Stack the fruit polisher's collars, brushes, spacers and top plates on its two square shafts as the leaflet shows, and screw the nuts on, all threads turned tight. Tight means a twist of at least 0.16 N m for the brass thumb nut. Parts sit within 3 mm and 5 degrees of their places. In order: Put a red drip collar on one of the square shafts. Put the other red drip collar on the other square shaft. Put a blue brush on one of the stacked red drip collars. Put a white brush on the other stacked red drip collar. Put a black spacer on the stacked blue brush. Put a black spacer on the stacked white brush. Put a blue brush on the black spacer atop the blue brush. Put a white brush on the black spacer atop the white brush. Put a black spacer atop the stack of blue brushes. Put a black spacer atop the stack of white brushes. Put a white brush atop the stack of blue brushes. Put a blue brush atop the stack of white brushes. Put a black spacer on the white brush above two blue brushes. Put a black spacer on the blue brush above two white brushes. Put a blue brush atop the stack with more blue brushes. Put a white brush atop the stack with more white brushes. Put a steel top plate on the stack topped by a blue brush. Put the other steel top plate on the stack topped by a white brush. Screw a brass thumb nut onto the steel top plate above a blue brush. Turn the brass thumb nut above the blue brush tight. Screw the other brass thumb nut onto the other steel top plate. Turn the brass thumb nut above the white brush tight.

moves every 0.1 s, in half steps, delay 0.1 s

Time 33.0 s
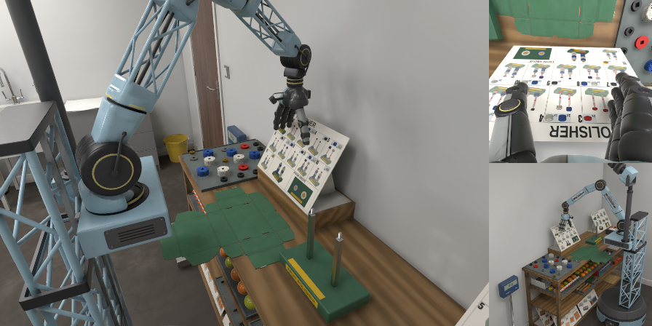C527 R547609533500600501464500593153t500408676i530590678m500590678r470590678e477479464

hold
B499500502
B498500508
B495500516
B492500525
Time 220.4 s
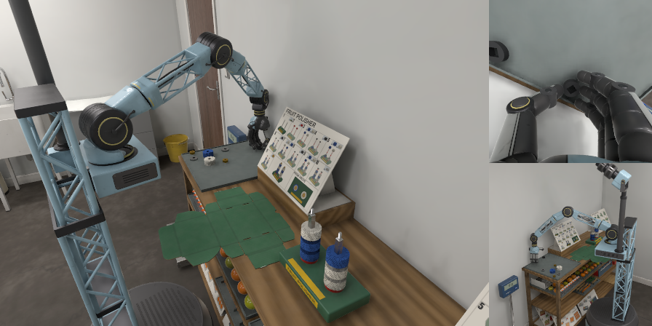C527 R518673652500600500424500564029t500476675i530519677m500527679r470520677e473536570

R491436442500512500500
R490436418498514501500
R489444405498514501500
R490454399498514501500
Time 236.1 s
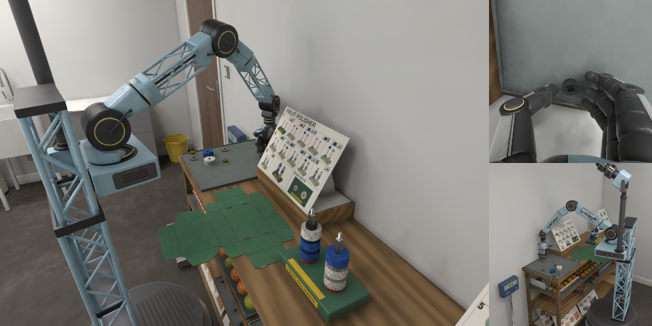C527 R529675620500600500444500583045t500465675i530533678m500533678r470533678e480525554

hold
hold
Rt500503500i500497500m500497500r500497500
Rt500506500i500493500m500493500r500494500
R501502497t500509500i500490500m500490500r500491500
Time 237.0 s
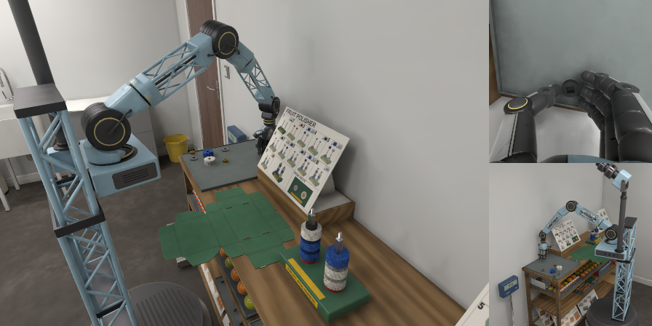C527 R529675620500600500444500583032t500471675i530527678m500527678r470527678e480525554

hold
R500500500m500494499
R500496500i500498500m500493499r500497500
R500486500t500506499i500498500m500492499
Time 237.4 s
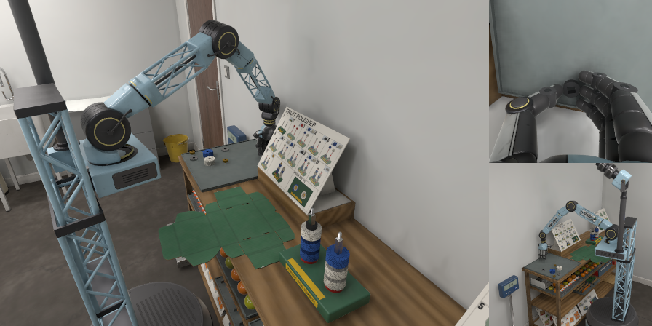C527 R529675620500600500444500583029t500475675i530522677m500527678r470522677e480525554

R500470500t500506498m500491498
R498446497500502500500i500498500m500490498r500498500
R495422492500504500500t500507498e473444484
R488406482500504500500
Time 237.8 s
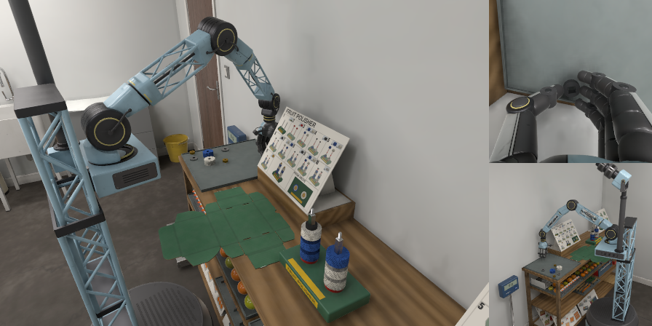C527 R529669620500600500444500583029t500476675i530520677m500527679r470520677e478521552

R480400470500504500500i500499500m500489497
R477404453498504501500
R473412439498506501500
R469424427
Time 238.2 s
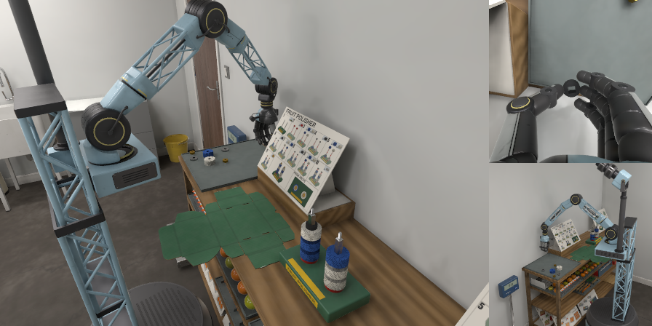C527 R526649613501600500447500585029t500476675i530519677m500527679r470519677e470504545

R469434415499504503500
R472444404499506503500
R474454400499506503500
R476460396498504501500
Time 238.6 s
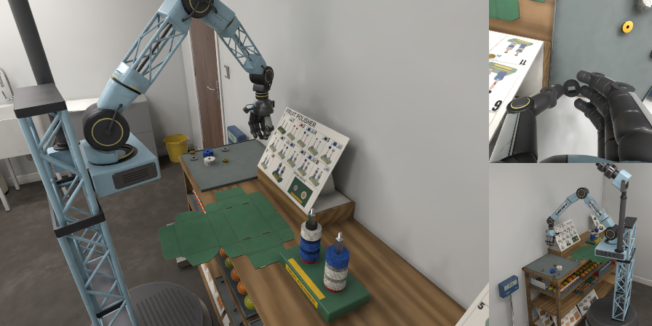C527 R519634593501600501451500587029t500476675i530519677m500527679r470519677e459485528

R481466393498504501500
R486472390498506501500
R491476389499506503500
R493480390499506503500
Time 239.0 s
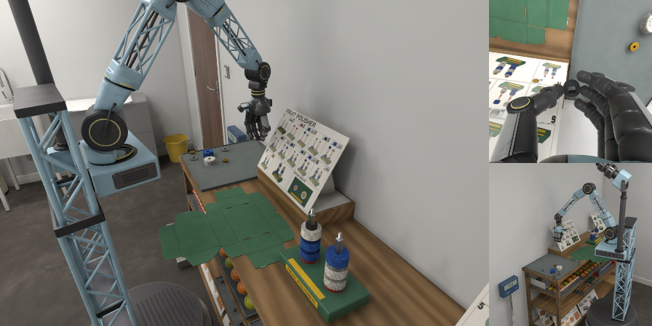C527 R515627574501600500453500588029t500476675i530519677m500527679r470519677e453478518

R498482390498504501500
R499482388498504501500
R502484389498506501500
R505486390498506501500
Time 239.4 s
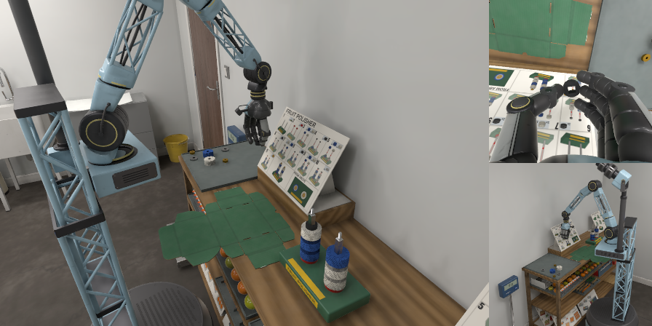C527 R515623550501600501456500590029t500476675i530519677m500527679r470519677e446471506

R509488389498504501500
R512490390498504501500
R514490389498506501500
R517490389500506500500
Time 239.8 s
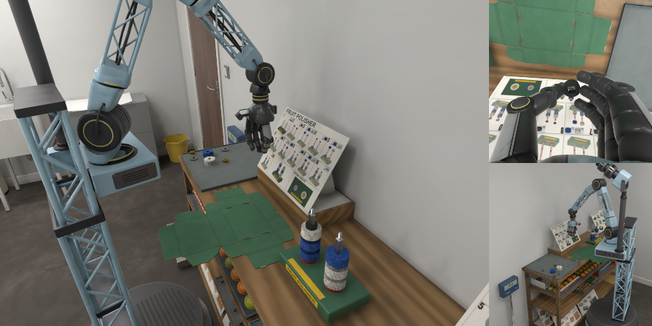C527 R517621527500600500459500591029t500476675i530519677m500527679r470519677e442468496

R519490390500504500500t500506499i500499500m500488496r500499500
R522492390498504501500
R525492391498506501500
R526494393
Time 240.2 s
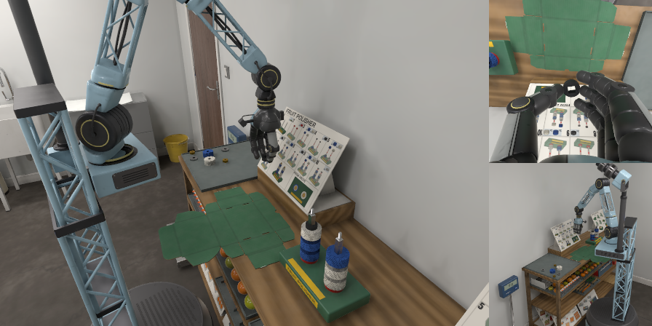C527 R521619503500600500463500593028t500475675i530518677m500527678r470518677e440468487

R528492392499504498500
R530494392499506498500t500508498
R532494394500506500500
R534494395498506501500
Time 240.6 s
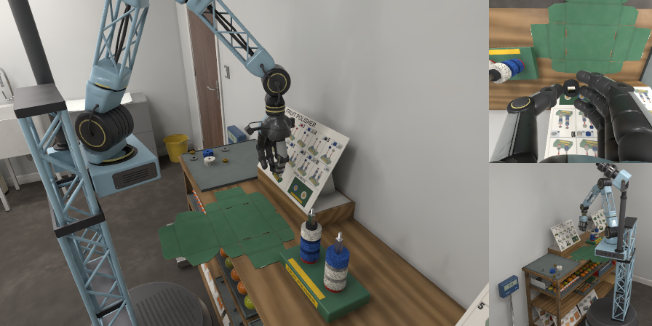C527 R528617477500600500467500594028t500475676i530518677m500526678r470518677e443470477

R537494395
R540494396499504498500
R540494396499506498500
R543496396
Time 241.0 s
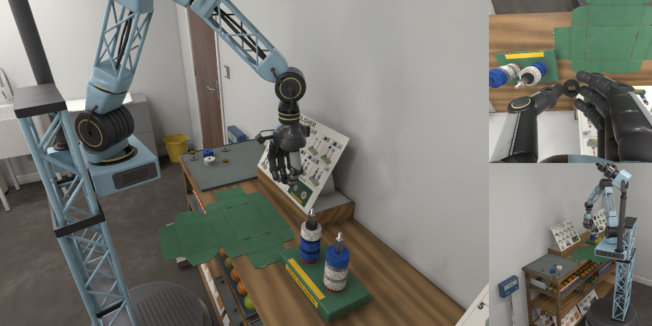C527 R535616458500600500469500595028t500475676i530518677m500527678r470518677e447473470

R544496398500504500500
R546496399500506500500
R546496399499506498500
R549500402499504498500
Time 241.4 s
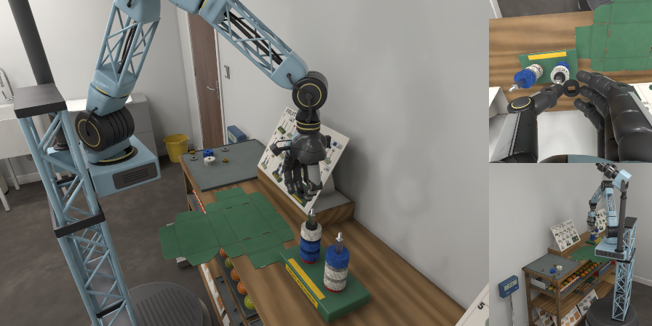C527 R545615433499600501474499596028t500475676i530518677m500527678r470518677e455481458

R551500403497504499500
R551504405497506499500
R547508417
R535512437499504498500
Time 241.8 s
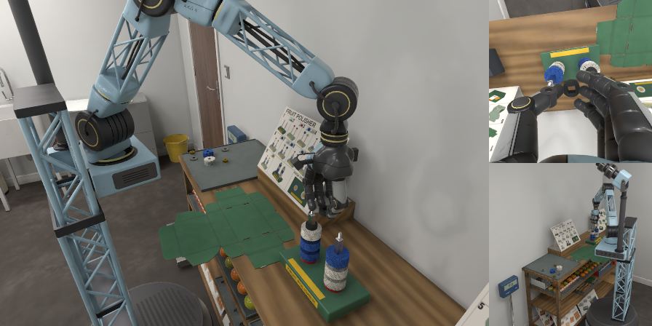C527 R555615415499600500476500597028t500475676i530518677m500527678r470518677e462488451

R522514460499502498500
R512510482
R504504495
hold
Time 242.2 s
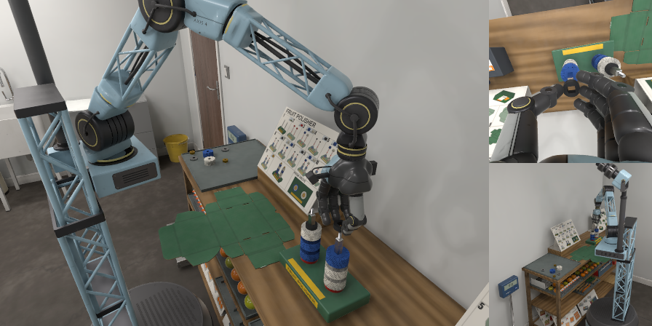C527 R561617405500600500478500597028t500475676i530518677m500527678r470518677e466495445

R498500501
hold
R501506502500498500500
R499516503501496502500
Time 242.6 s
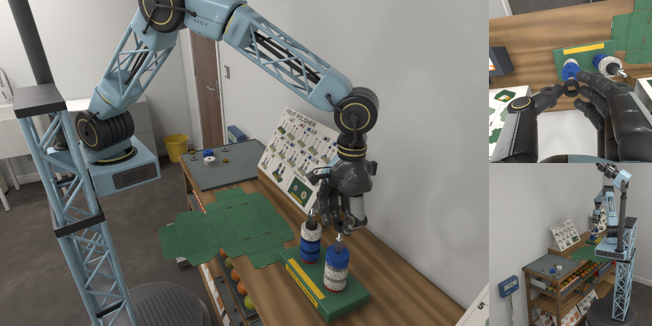C527 R561618405500600500478500597028t500475676i530518677m500527678r470518677e466495445

R498526501501494502500
R500532500
R500530500502498499500
R500524500
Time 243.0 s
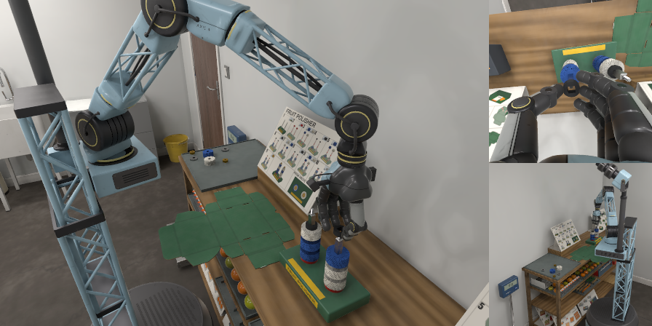C527 R561623405499600500475499597028t500475676i530518677m500527678r470518677e468497444

R497520499
R498522501
R500532500
R500548500
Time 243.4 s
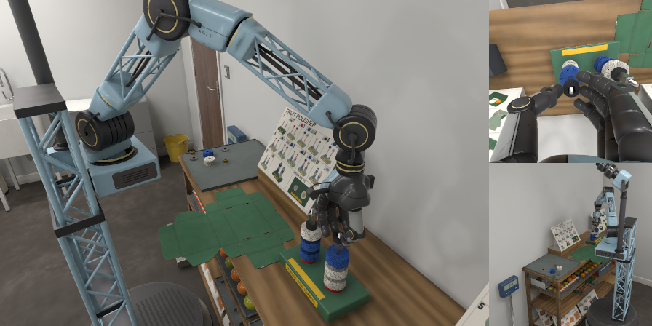C527 R560627405500600501474499597028t500475676i530518677m500526678r470518677e469499443

R500548500
R500534500
R498516501
R498504501
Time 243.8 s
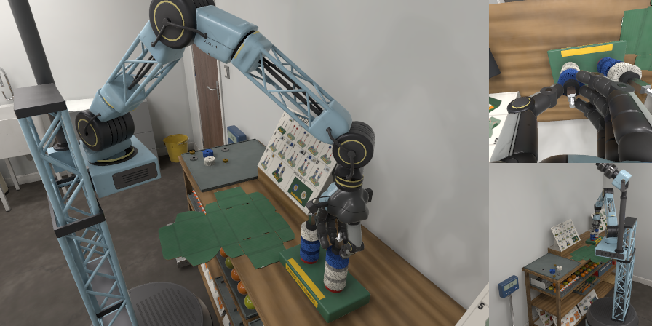C527 R561637405499600501474499597028t500475676i530518677m500526678r470518677e472503441

hold
hold
Rt500504499m500494499
R500498500t500499500m500499500
Ri500501500m500501500r500501500
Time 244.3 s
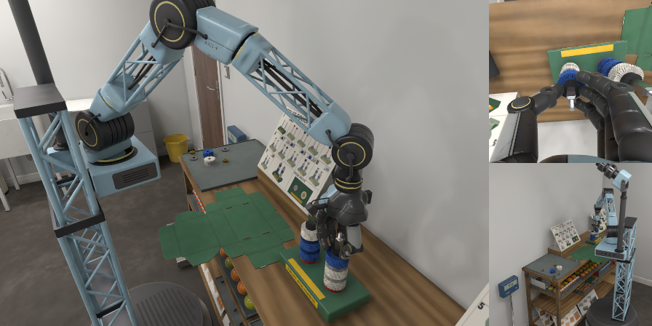C527 R561637405500600501474499597029t500475676i530518677m500527679r470518677e472503441

R500496500t500499500
R500484500t500499500i500502500m500501500r500502500
R499466503t500499500i500502500m500501500r500502500
R493438514500498500500t500495499i500506500m500505499r500506500
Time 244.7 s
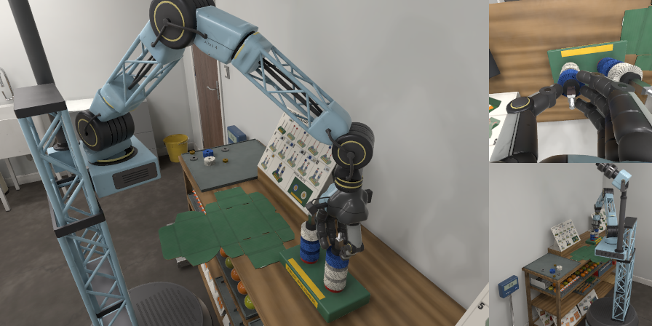C527 R561635405500600501474499597032t500473676i530519677m500528679r470519677e471502442

R483420530500496500500t500492500i500511501m500508500r500511501
R474420555500494500500t500490500i500514501m500510500r500514501
R463436579500494500500t500489500i500515501m500511500r500514501
R457456592500494500500t500488500i500514501m500511500r500514501
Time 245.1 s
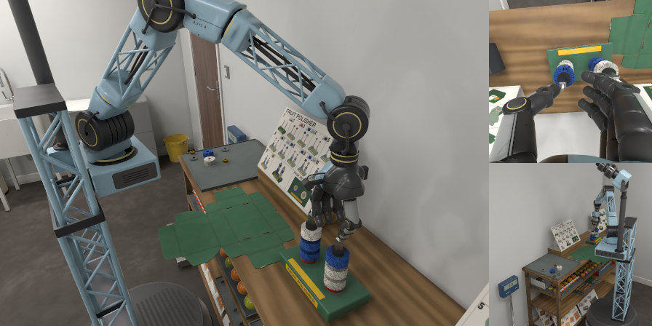C527 R556620413500600501471499596048t500465676i530531678m500537678r470531678e462489449

R451468598501494502500t500489500i500511500m500510500r500512500
R451480601501494502500i500507500m500505500
R450488604501494502500r500504500
R450496604501494502500m500499500
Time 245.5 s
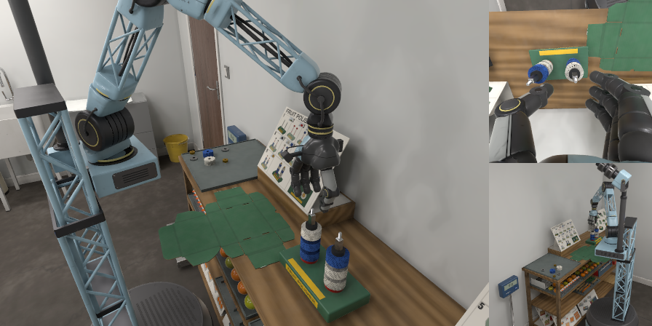C527 R547614431500600501468500595069t500455676i530543678m500547678r470544678e455481458

R450498604501492502500m500498500
R451502601501494502500
R449504602501494502500
R449508602501494502500
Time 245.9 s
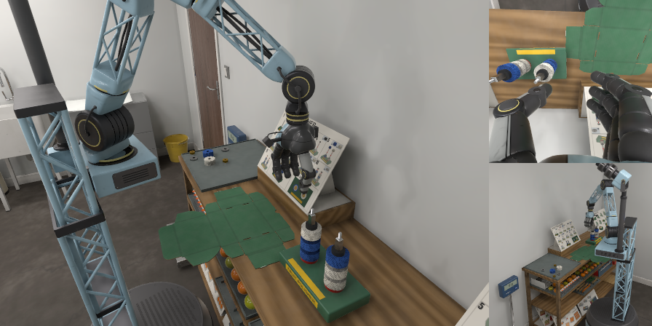C527 R535614456500600500463500593069t500453676i530544678m500545678r470545678e445472470

R452510602501494502500
R452512602501494502500
R451512601500494500500
R449512602500494500500
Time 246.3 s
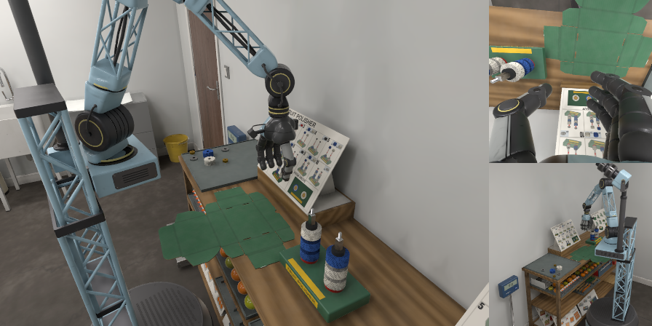C527 R525616478500600500459500591069t500453676i530544678m500545678r470545678e439468479

R449514602501494502500
R451516601503494501500
R452518600503494501500
R451518601500494500500
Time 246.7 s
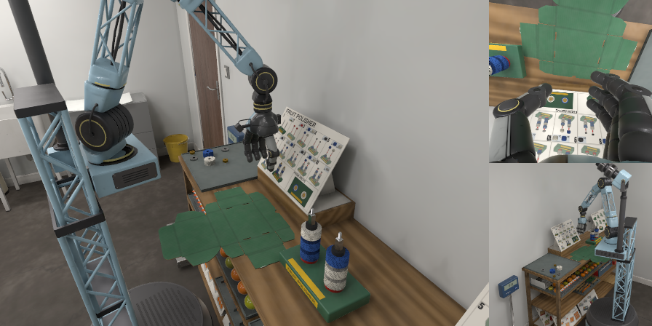C527 R514619499500600500455500589069t500453676i530544678m500545678r470545678e436466486

R451518601500492500500
R451520601
R451520601501494502500
R452522600501494502500
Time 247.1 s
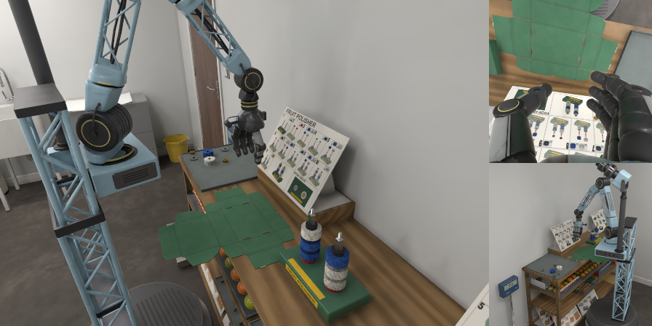C527 R505623518500600500451500587069t500453676i530544678m500545678r470545678e435465492

R452524600501492502500
R450524599502494499500
R451522601502494499500
R451524601500494500500
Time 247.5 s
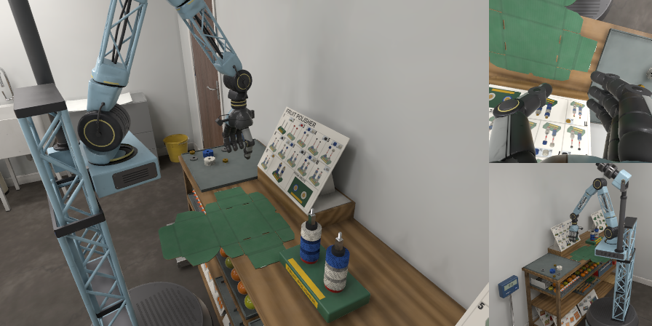C527 R494628539500600500447500585069t500453676i530544678m500545678r470545678e436466501

R452526600501494502500
R452526600503494501500
R451526598502494499500
R451526598500492500500
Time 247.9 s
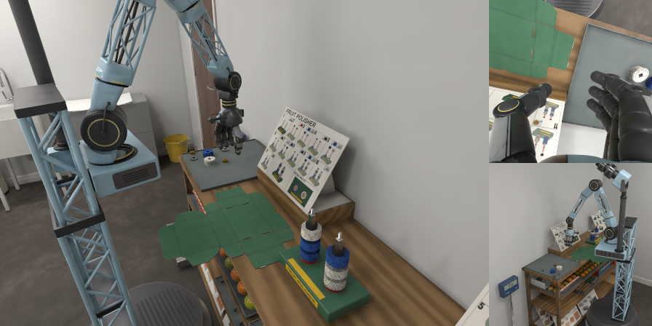C527 R484633561500600500444500583069t500453676i530544678m500545678r470545678e439469512

R452528600500492500500
R452528600503494501500
R451528598503494501500e501526571
R451530598500494500500
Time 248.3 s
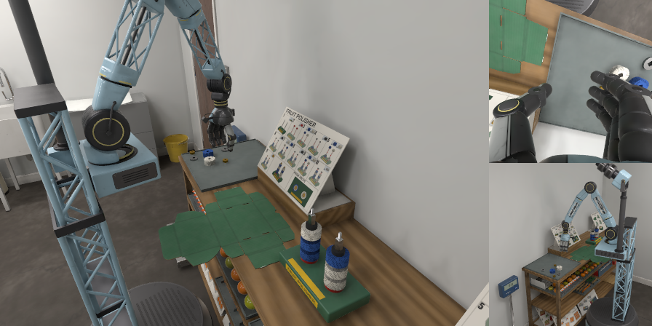C527 R472640585500600500439500580069t500453676i530544678m500545678r470545678e441475531

R454530599502494499500
R453532597502494499500
R452534595502494499500
R453536597500494500500
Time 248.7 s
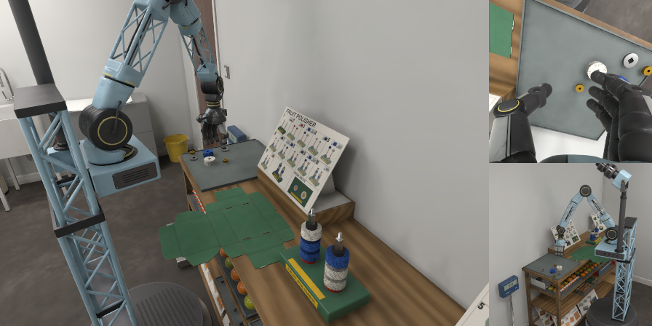C527 R463646603500600500436500577069t500453676i530544678m500545678r470545678e441480543

R453536597500494500500
R454540594503494501500
R454542591503494501500
R460544583502494499500
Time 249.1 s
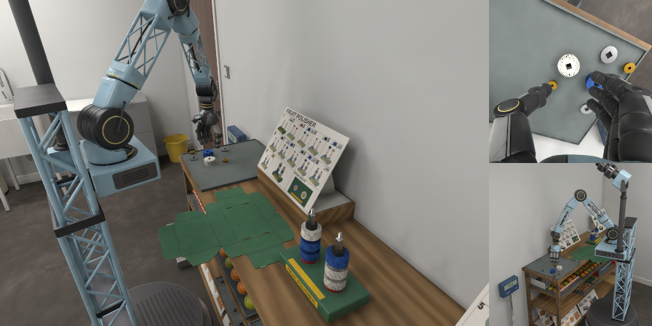C527 R451655626500600499433500574069t500453676i530544678m500545678r470545678e439493563

R468544568502494499500
R478538543
R490528521
R497516507
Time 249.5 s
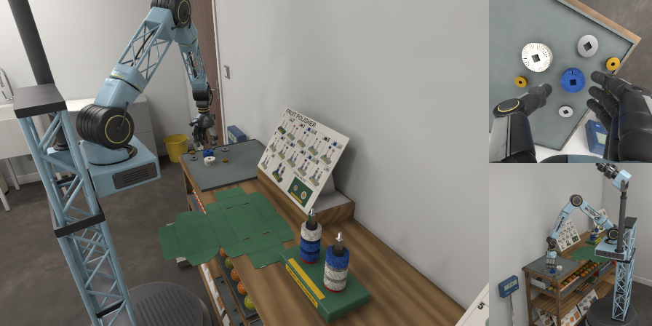C527 R446663638500600499431501572069t500453676i530544678m500545678r470545678e437500572

hold
hold
hold
hold
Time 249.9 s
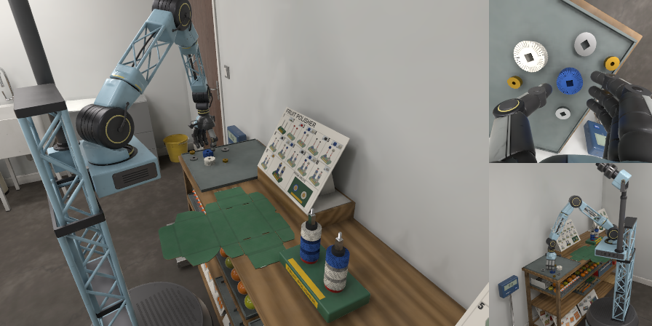C527 R445665639500600500430500572069t500453676i530544678m500545678r470545678e437501573

R499510498
R501522497
R501534497
R502538499
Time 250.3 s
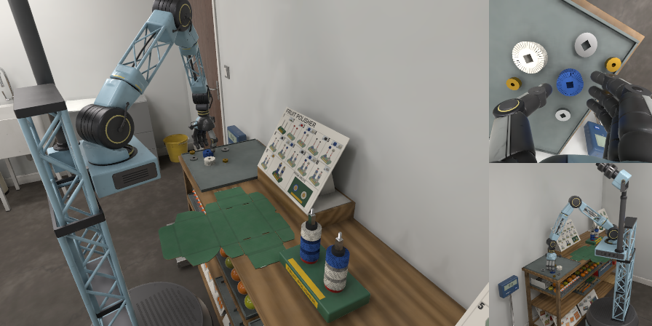C527 R445667639500600500430500572069t500453676i530544678m500545678r470545678e438502574

R499530498
R499518498
hold
hold
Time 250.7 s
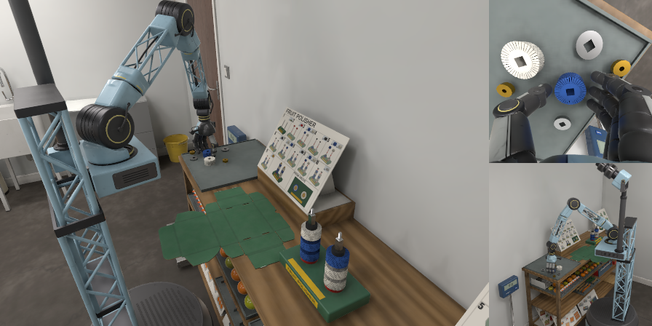C527 R445674638500600500431500572069t500453676i530544678m500545678r470545678e438506578

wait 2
Rt500502500i500498500m500498500r500498500
Rt500505500i500495500m500495500r500495500
R500500500t500509500i500491500m500491500r500491500
Rt500510500i500495500m500490500r500490500
Rt500505500i500495500m500494500r500495500
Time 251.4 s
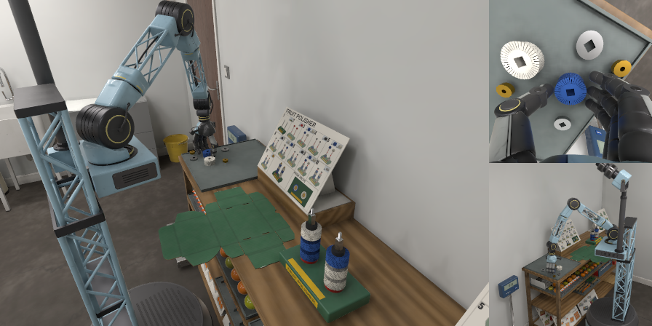C527 R445674638500600500430500572061t500457676i530540678m500541678r470541678e438506578

Rt500501500i500499500m500499500r500500499
Rt500504499i500498500m500497499r500500499
Rt500508498i500497499m500495498r500498499
R500498500t500510498i500496499m500494499r500496500
